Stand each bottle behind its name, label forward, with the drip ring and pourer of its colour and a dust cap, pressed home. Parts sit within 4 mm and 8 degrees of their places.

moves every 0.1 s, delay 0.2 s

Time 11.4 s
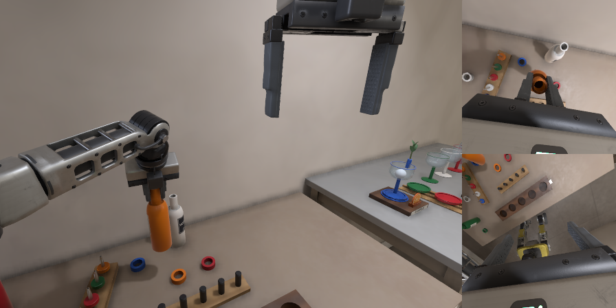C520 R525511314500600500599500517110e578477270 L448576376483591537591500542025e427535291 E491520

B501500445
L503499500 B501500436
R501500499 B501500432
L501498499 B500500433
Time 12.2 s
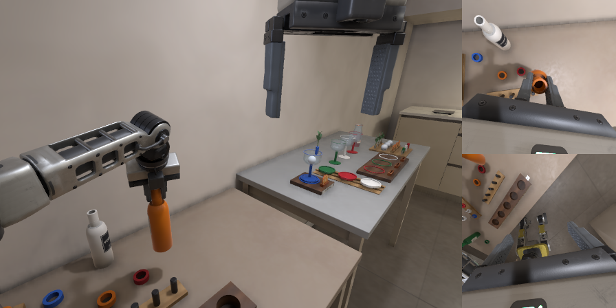C520 R525511314500600500599500517110e579477268 L449577376483591537591500542025e429535293 E491520

hold
R499500500 L498498499
hold
hold
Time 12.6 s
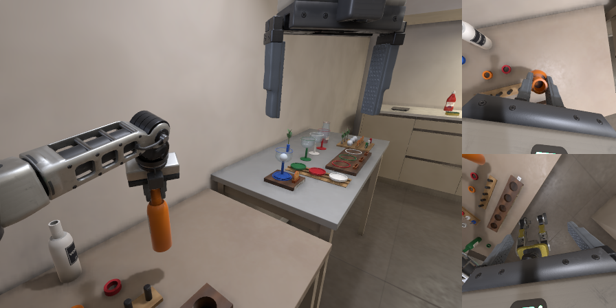C520 R525511314500600500599500517110e578477270 L449576376483591537591500542025e427535291 E491520

hold
hold
E510505
E535519
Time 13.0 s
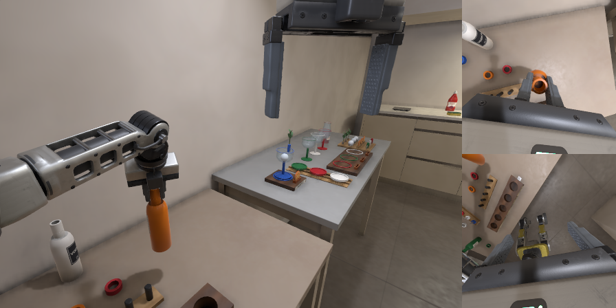C520 R525511314500600500599500517110e578477270 L448576376483591537591500542025e427535291 E491520

E568538
E600556
E620566
E624568
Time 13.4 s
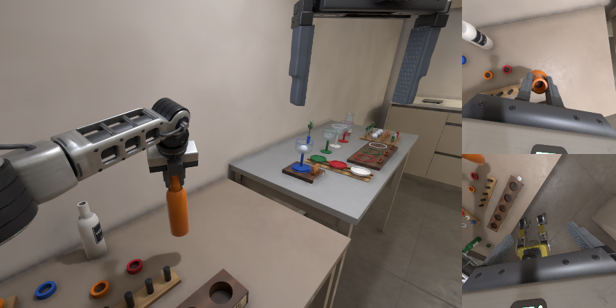C525 R540509309500600500600500499110e584475256 L475574383490591539597500526025e439532303 E501526

E610560
E580544
hold
hold
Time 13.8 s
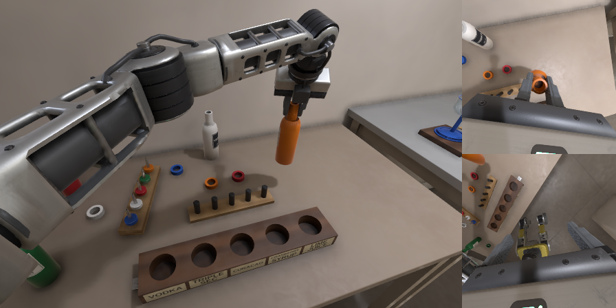C541 R575503281500600500587500451110e588468213 L555568377510591539597500475025e484526325 E530542

hold
hold
hold
hold
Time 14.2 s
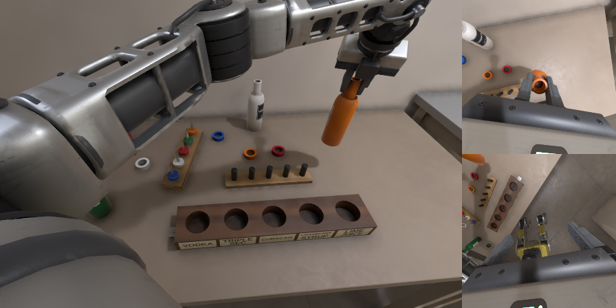C545 R580501273500600500581500442110e586467204 L570566371514591538594500465025e495525327 E536545

hold
L489498493500490500500
L478499485500479500500
L467499478500468500500
L459499472500460500500
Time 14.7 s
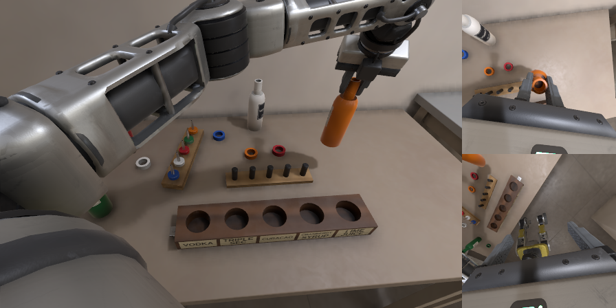C545 R580501273500600500581500442110e586467204 L564567367506591540599500485025e492524329 E536545

L456499468500456500500
L455499467500456500500e484490506
L455499466500456500500e485477504
L455499465500455500500e484470502
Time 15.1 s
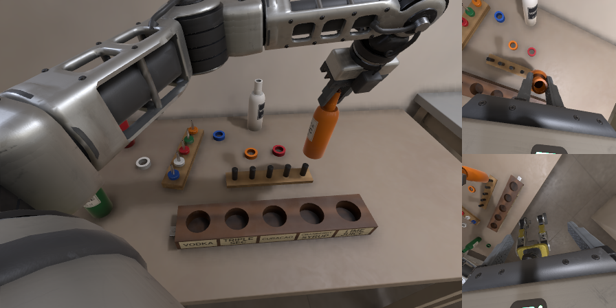C545 R580501273500600500581500442110e586467204 L548567355484591537592500539025e485523332 E536545

L455499464500454500500e482471501
L456498465500455501500e480468499
L457499464499455501500e477468498
L458499463500455500500e472477500
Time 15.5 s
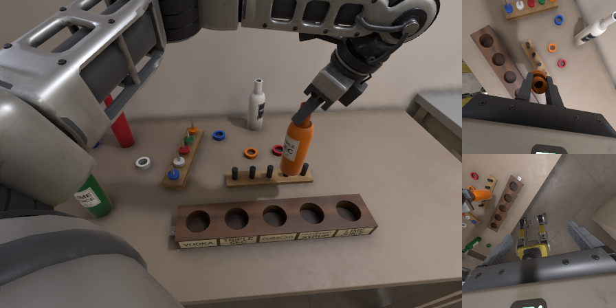C545 R580501273500600500581500442110e586467204 L529567340465591520548500588025e476510332 E536545

L458500463500455500500e466489503
L459501464500455500500e461496504
L461506465499456500500e458501504
L465513467499459500500e458505503
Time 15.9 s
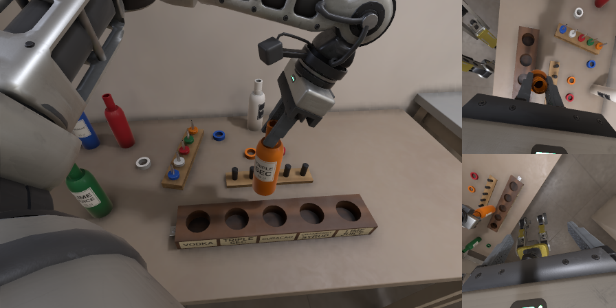C545 R580501273500600500581500442110e586467204 L509568323461592491476499597025e462504333 E536545

L477521477499472501500e471513504
L489524488499485501500
L497516495
L499505498
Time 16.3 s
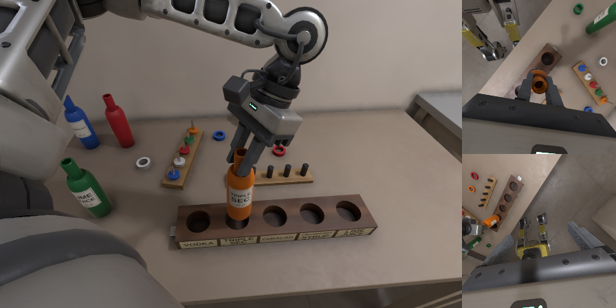C545 R580501273500600500581500442110e586467204 L500577314466591477443500582025e449509335 E536545

L500499500
hold
hold
hold
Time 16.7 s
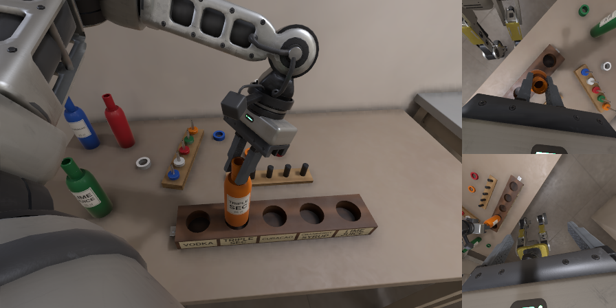C545 R580501273500600500581500442110e586467204 L500578314466591477443500582025e449510335 E536545

L501506500
L501514500
L500518501
L500518500
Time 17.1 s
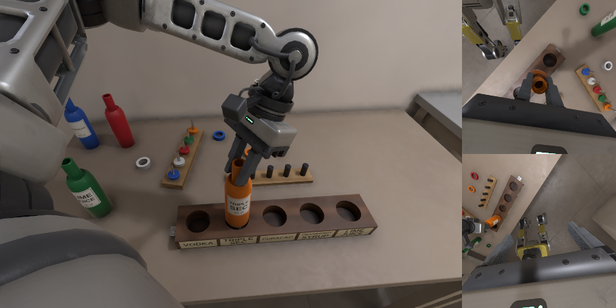C545 R580501273500600500581500442110e586467204 L500582314466591477443500582025e450511336 E536545

L500517500
L500514500
L500507500
hold
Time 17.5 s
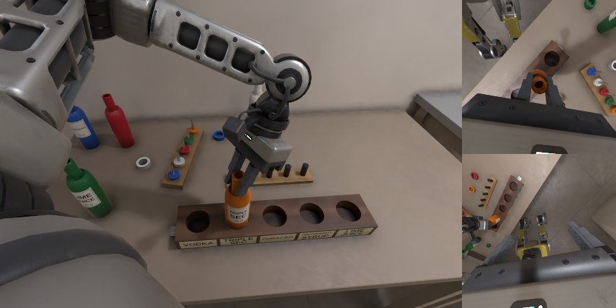C545 R580501273500600500581500442110e586467204 L500589314466591477443500582025e451515336 E536545

hold
L500501499500500500519
hold
L500501500
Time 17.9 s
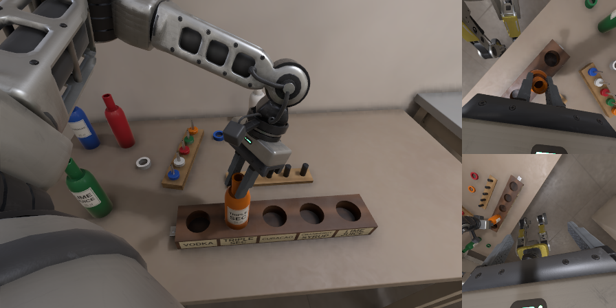C545 R580501273500600500581500442110e586467204 L500589314466591477443500582044e452515337 E536545

hold
L500492500
L500477500
L498465500500500499508
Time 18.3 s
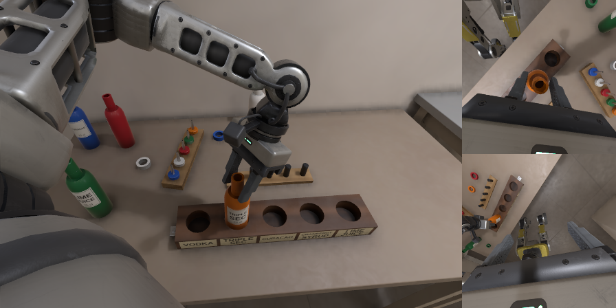C545 R580501273500600500581500442110e586467204 L500587314466591477443500582044e451515336 E536545

L495460501501499499500
L482465503502499498500
L462475506503499496500
L446487508504499494500e431505481
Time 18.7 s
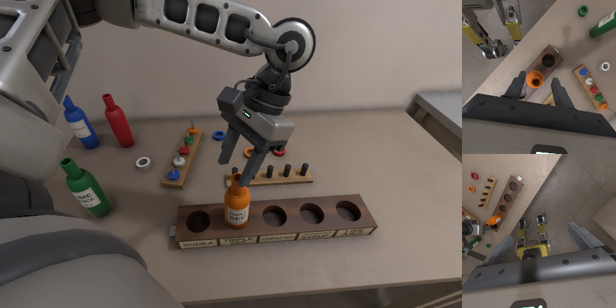C545 R580501273500600500581500442110e586467204 L495572315469593479443500582052e443509334 E536545

L439496509504498494500
L437500509504498494500
L437502510505498493500
L442503509505498494500
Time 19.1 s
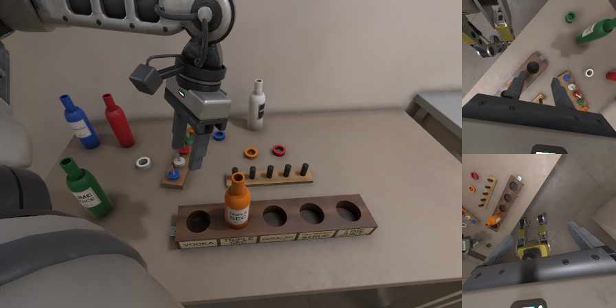C545 R580501273500600500581500442110e586467204 L472569318478596483441501580052e412517323 E536545

L451502507504499496500
L459502506504499497500
L459502507504499496500e476522456
L449502509504499495500e473514443
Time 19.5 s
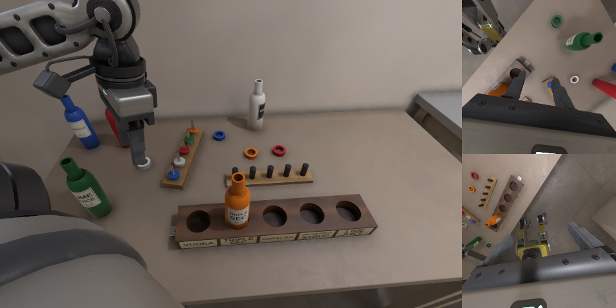C545 R580501273500600500581500442110e586467204 L448570322488599490438501579052e392536303 E536545

L439503509505498495500e475507433
L437506509506498494500e481497431
L443511509505498495500e488486441
L459519507504499497500e494482458
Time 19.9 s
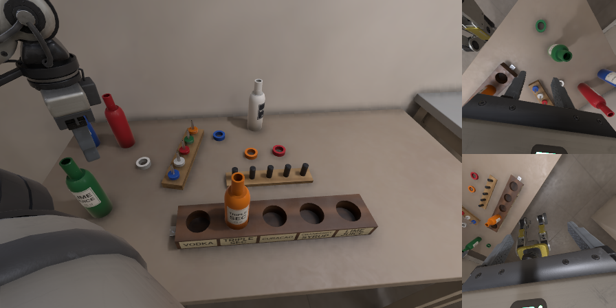C545 R580501273500600500581500442110e586467204 L426572325496600496437501577052e383539276 E536545

L477521505503500498500e498482476
L490513503e499490488
L497504501
hold
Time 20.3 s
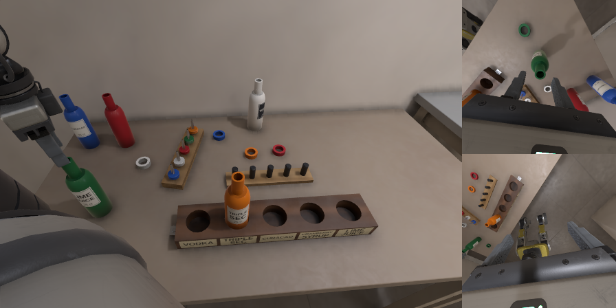C545 R580502273500600500581500442110e586468204 L414579327500600500436500577052e381533263 E536545

hold
L501512500
L501524500
L501528499
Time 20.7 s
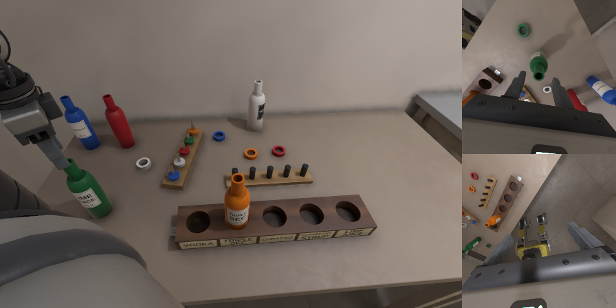C545 R580502273500600500581500442110e586467204 L414581327500600500436500577052e381533263 E536545

L500526500
L500518500e500503500
L500508500500500500460
L500502500500500500460
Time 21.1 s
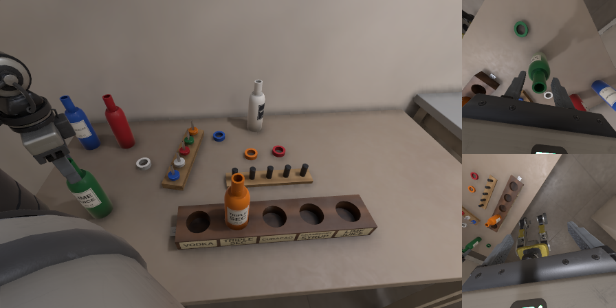C545 R580501273500600500581500442110e586467204 L414592327500600500436500577049e381532263 E536545

L500500500500500500466
hold
L500498500
L501486500
L504473501
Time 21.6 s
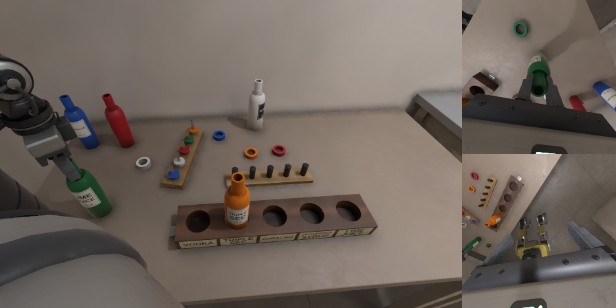C545 R580501273500600500581500442110e586467204 L414592327500600500436500577025e381533263 E536545

L518465504e500500514
L533463507
L548469511
L556477511
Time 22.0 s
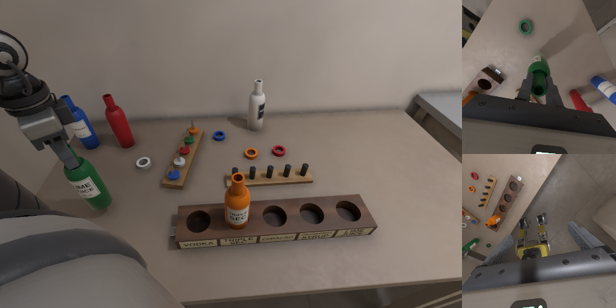C545 R580502273500600500581500442110e586467204 L421579328500600500436500577025e381533269 E536545

L560481510
L561482509500501499500e522498561
L562482507
L562482506501501500500
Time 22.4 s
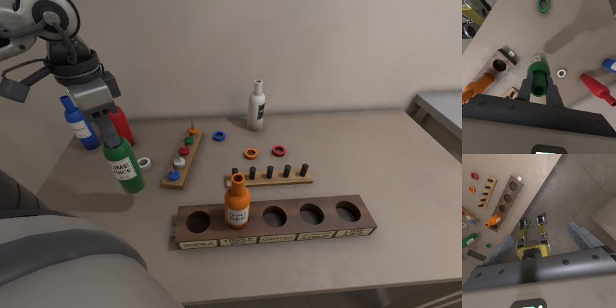C545 R580501273500600500581500442110e586467204 L450569333500600499437501578025e388530294 E536545

L562483504
L562483503
L562483501500501499500
L562483500e556488538
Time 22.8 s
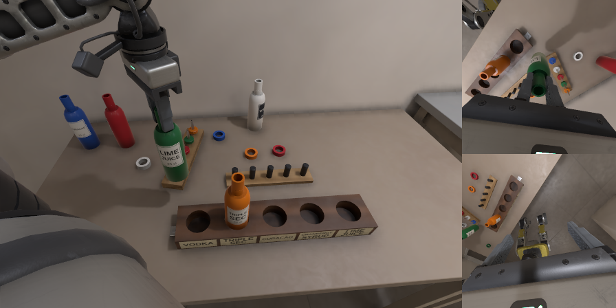C545 R580501273500600500581500442110e586467204 L477562335499600500437500578025e406527319 E536545

L563486498e559488532
L563489496e560487525
L563496494500501500500
L563502493
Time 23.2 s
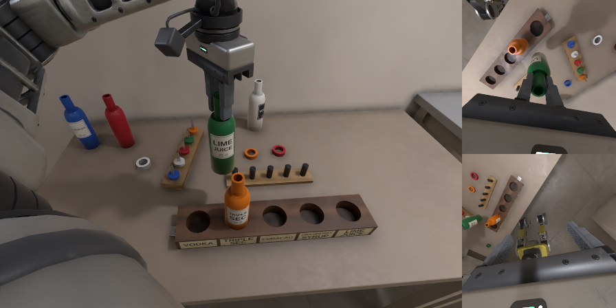C545 R580501273500600500581500442110e586467204 L501558334500600500438500578025e431522334 E536545

L563507492
L562510490500501499500
L562511489
L561512487500501500500
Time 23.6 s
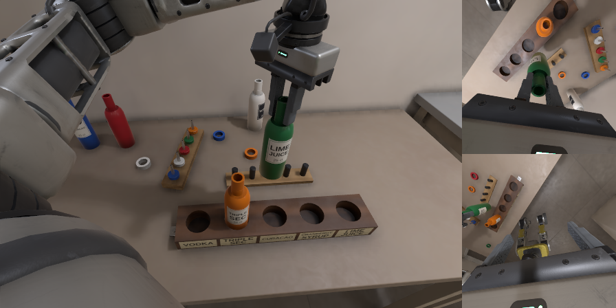C545 R580501273500600500581500442110e586467204 L528560331500600500439500579025e458521338 E536545

L561512486
L560513485501501499500
L556518485
L549524486
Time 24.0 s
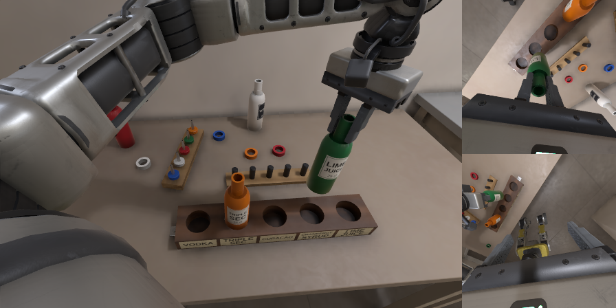C545 R580501273500600500581500442110e586467204 L557567324500600500440500580025e484522332 E536545

L532528491500501500500
L514527496
L503517500
hold
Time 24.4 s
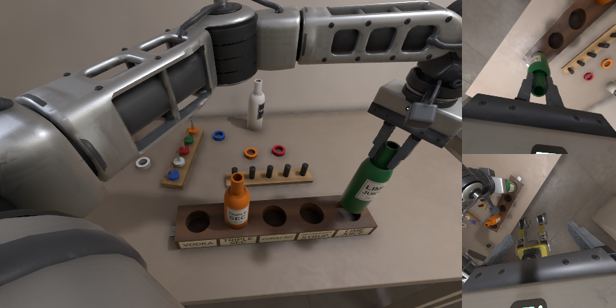C545 R580501273500600500581500442110e586467204 L569577321500600500440500580025e497527325 E536545

hold
hold
hold
hold
hold
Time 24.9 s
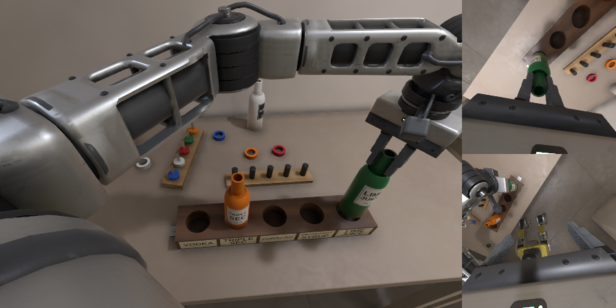C545 R580501273500600500581500442110e586467204 L569579321500600500440500580025e497528325 E536545

L499498501
hold
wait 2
L500506499
L499513498
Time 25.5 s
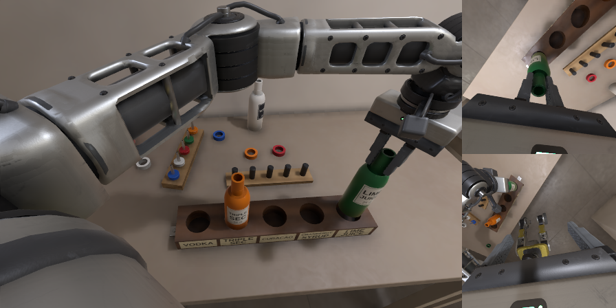C545 R580501273500600500581500442110e586467204 L569579321500600500440500580025e497528325 E536545

L499518499
L500519500
L500517500
L500513499
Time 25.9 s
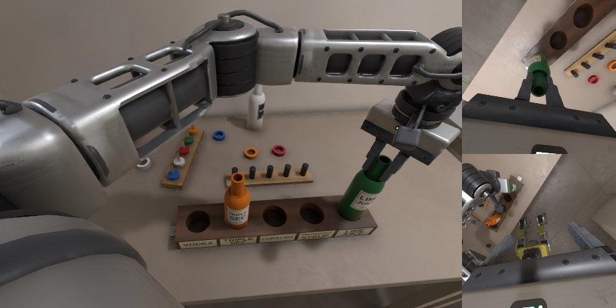C545 R580501273500600500581500442110e586467204 L569586321500600500440500580025e497532326 E536545

L500506500
hold
hold
hold
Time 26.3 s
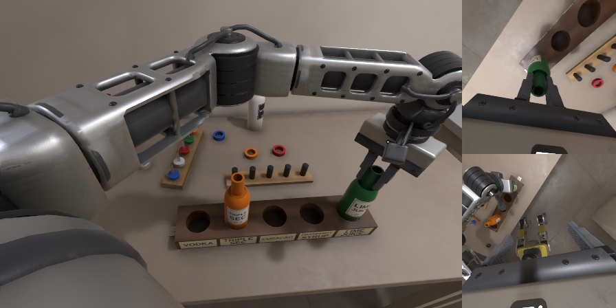C545 R580501273500600500581500442110e586467204 L569590321500600500440500580025e497534325 E536545

hold
L500501500500500500519
hold
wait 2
L499492500
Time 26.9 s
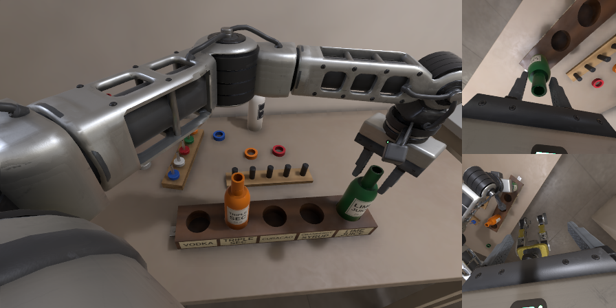C545 R580501273500600500581500442110e586467204 L569590321500600500440500580044e497534325 E536545

L500477500
L498465501500500500508
L495460501
L483464507501498499500
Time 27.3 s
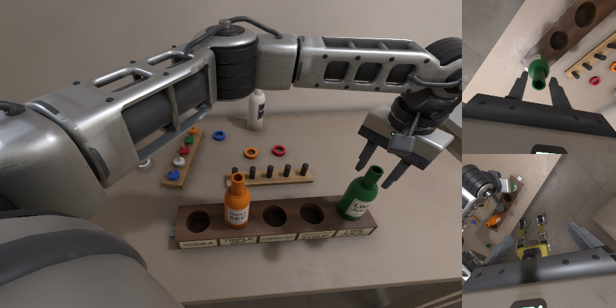C545 R580501273500600500581500442110e586467204 L568579321500600500441500580052e497529326 E536545

L465473514501497499500
L449485520501496499500
L442494522501495499500
L439499522501494499500
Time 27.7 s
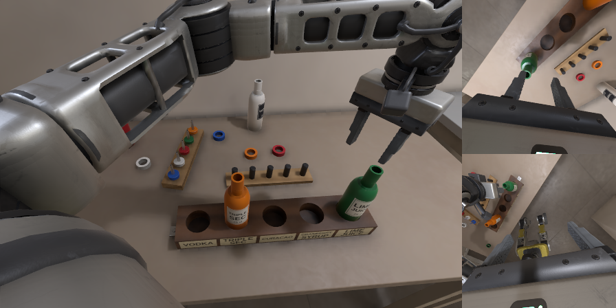C545 R580501273500600500581500442110e586467204 L555570326502600502437500578052e483524333 E536545

L439501523500494499500
L439501523500495499500
L438501523501495499500
L438501523501495499500e436501493
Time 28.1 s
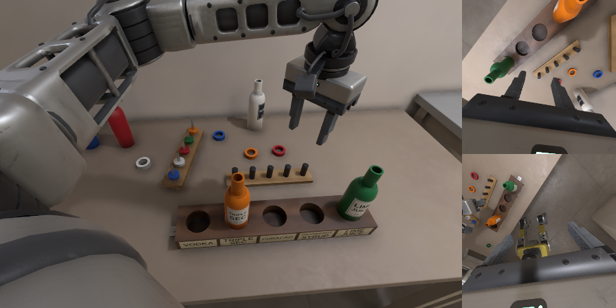C545 R580501273500600500581500442110e586467204 L525569337504600503430500572052e455525338 E536545

L439501523501494499500e440501488
L439501523501494500500e442502483
L439501524502495500500
L439501523502495499500
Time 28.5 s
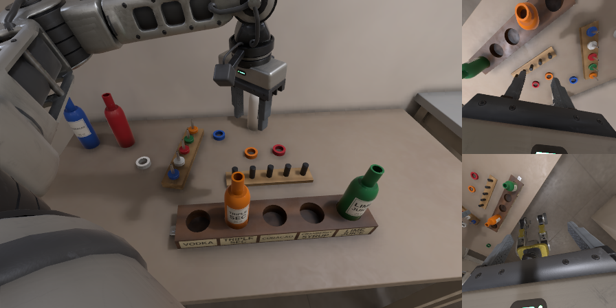C545 R580501273500600500581500442110e586467204 L499570347505600506425500566052e428526333 E536545

L439500523501495499500
L439500523501494500500
L440500524501494500500
L440501523502495499500
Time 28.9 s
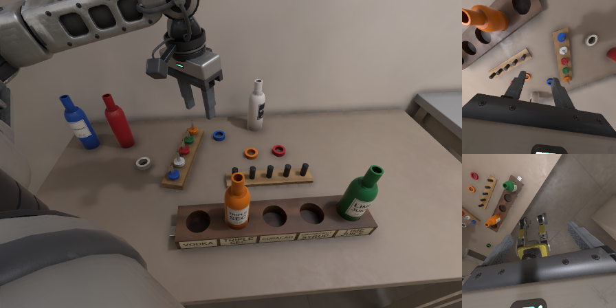C545 R580501273500600500581500442110e586467204 L475570356507599508420500560052e408528321 E536545

L439501523502495499500
L439500524502494499500
L439500524502494499500
L439501523502494500500
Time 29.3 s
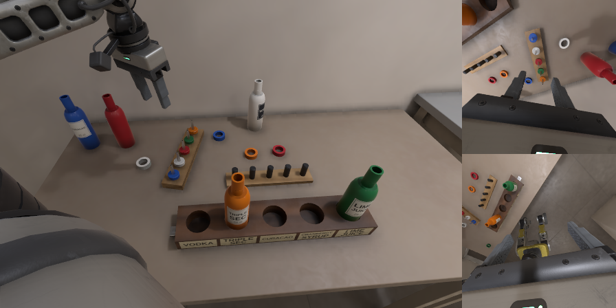C545 R580501273500600500581500442110e586467204 L445570367508599512415501552052e396529308 E536545

L439500523502495500500e491502487
L439500523502495500500e494503492
L440500523502494499500e497502497
L440501524502494499500e501499502
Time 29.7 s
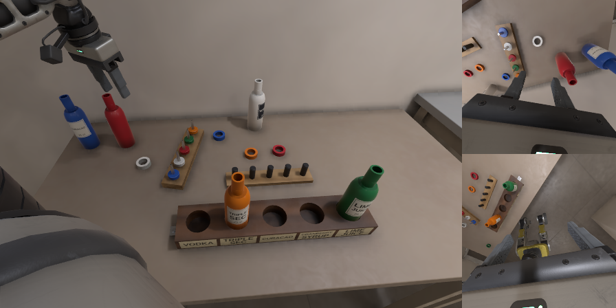C545 R580501273500600500581500442110e586467204 L419569377508599515411500545052e391529302 E536545

L440501524502495500500e504499508
L442502523502495500500e509500513
L447506521502495500500
L454510519502496500500
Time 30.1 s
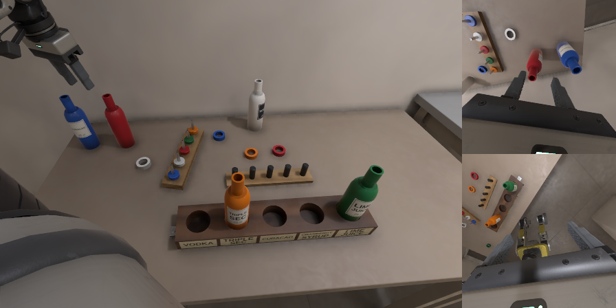C545 R580501273500600500581500442110e586467204 L396570385508598517408501539052e393529305 E536545

L467517515501497500500
L479520510501498501500
L491513505
L498504502
